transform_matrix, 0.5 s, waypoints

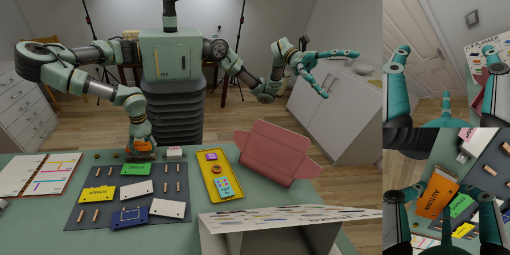R 361 -147 65, 2 1 -100, 100 -5 2, 65, tips 0 -50 147, 30 19 148, -31 19 148. L 438 488 394, 98 17 -7, 17 -98 7, 142, tips 0 82 147, 71 -41 147, -71 -41 147. Base. Camera 914 -15 627, -76 10 -64, 12 99 1
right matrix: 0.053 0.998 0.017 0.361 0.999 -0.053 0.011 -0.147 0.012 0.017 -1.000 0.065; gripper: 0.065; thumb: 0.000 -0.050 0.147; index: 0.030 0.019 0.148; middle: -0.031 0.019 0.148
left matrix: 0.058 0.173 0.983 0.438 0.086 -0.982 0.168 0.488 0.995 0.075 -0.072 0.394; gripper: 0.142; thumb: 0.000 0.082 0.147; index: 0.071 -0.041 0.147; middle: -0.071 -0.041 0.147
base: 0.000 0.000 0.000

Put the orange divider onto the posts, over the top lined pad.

right matrix: 0.053 0.998 0.024 0.361 0.999 -0.053 0.001 -0.148 0.002 0.024 -1.000 0.050; gripper: 0.050; thumb: 0.000 -0.046 0.147; index: 0.028 0.016 0.148; middle: -0.029 0.017 0.148
left matrix: 0.058 0.173 0.983 0.438 0.085 -0.982 0.168 0.488 0.995 0.074 -0.072 0.394
